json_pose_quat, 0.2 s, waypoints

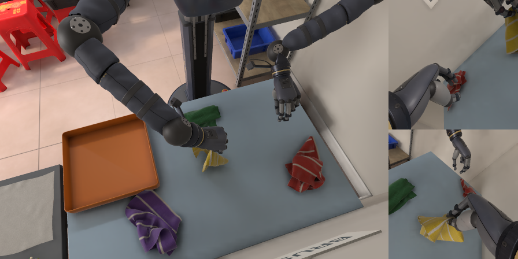R 559 -144 154, 0 0 -100, -1 100 0, 0, tips 14 37 125, 24 48 125, 5 50 125, -10 43 56, -22 41 51. L 509 132 133, 42 1 -91, -90 16 -41, 25, tips 15 -26 124, 24 -67 126, 6 -67 126, -10 -40 66, -21 -39 60. Base. Camera 829 -262 847, -44 10 -89, 28 96 -3
{"right": {"position": [0.559, -0.144, 0.154], "rotation": [0.000, 0.004, -1.000, 0.001], "gripper": 0.000, "thumb": [0.014, 0.037, 0.125], "index": [0.024, 0.048, 0.125], "middle": [0.005, 0.050, 0.125], "ring": [-0.010, 0.043, 0.056], "little": [-0.022, 0.041, 0.051]}, "left": {"position": [0.509, 0.132, 0.133], "rotation": [0.166, -0.632, 0.745, -0.136], "gripper": 0.025, "thumb": [0.015, -0.026, 0.124], "index": [0.024, -0.067, 0.126], "middle": [0.006, -0.067, 0.126], "ring": [-0.010, -0.040, 0.066], "little": [-0.021, -0.039, 0.060]}, "base": [0.000, 0.000, 0.000]}

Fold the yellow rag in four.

{"right": {"position": [0.557, -0.160, 0.160], "thumb": [0.017, 0.055, 0.118], "index": [0.022, 0.042, 0.123], "middle": [0.005, 0.043, 0.121], "little": [-0.021, 0.041, 0.051]}, "left": {"thumb": [0.015, -0.027, 0.125], "index": [0.024, -0.067, 0.125]}}
